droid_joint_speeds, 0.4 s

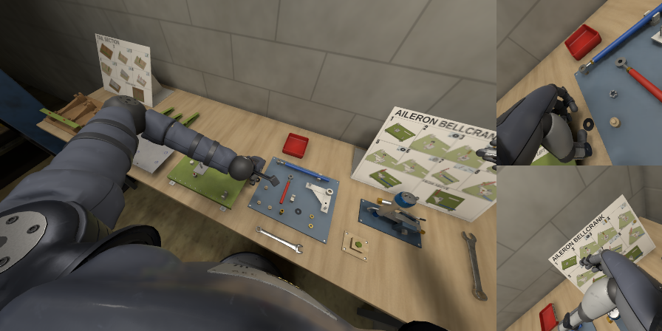R joints -11 58 44 131 -110 75 -81, 462 -384 359, 58 69 -43, 63 -72 -29, 96, tips 15 -12 123, 21 106 124, 4 106 125, -13 107 122, -28 104 102. L joints 78 35 -116 116 24 -65 98, 464 86 19, 0 0 -100, -99 16 0, 20, tips 17 -23 107, 17 -71 108, 6 -43 75, -10 -40 66, -21 -39 60. Torso joints 761. Base. Head 17 56. Camera 118 21 613, 54 16 -83, 29 -96 0

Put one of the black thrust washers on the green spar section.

[0.00, 0.00, 0.00, 0.00, 0.00, 0.00, 0.00, 0.00, 0.000, 0.000, 0.000, 0.000, 0.000, 0.000, 0.000, 0.000, 0.000, 0.000, 0.000, 0.000, 0.000, 0.000, 0.000, -0.09, -0.05, -0.06, -0.12, -0.12, 0.07, 0.06, 0.79, 0.000, 0.000, 0.000, 0.000, 0.000, 0.000, 0.000, 0.000, 0.000, 0.000, 0.000, 0.000, 0.000, 0.000, 0.000, -0.001, 0.000, 0.000, 0.000, 0.00, 0.00]
